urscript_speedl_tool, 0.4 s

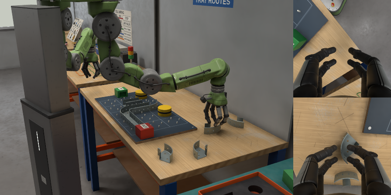R 307 597 1326, 0 100 0, -50 0 86, 24, tips 18 -20 146, 18 20 146, -18 20 147, -18 -20 147. L -355 529 1915, 0 100 0, -96 0 29, 30, tips 18 23 146, 18 -23 147, -18 -23 147, -18 23 147. Base. Camera 1475, -1 34 94, 100 2 0

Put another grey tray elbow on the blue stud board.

speedl(in_tool([0.000, -0.001, 0.062, 0.00, 0.00, 0.00]), a=5) # right
rq_move(231) # right
set_thumb([0.000, 0.012, -0.001]) # right
set_index([0.000, -0.011, 0.000]) # right
set_middle([0.000, -0.012, 0.000]) # right
set_ring([0.000, 0.012, 0.000]) # right
speedl(in_tool([0.000, 0.000, 0.000, 0.00, 0.00, 0.00]), a=5) # left
rq_move(194) # left
set_thumb([0.000, 0.000, 0.000]) # left
set_index([0.000, 0.000, 0.000]) # left
set_middle([0.000, 0.000, 0.000]) # left
set_ring([0.000, 0.000, 0.000]) # left
set_base([0.000, 0.000, 0.000])
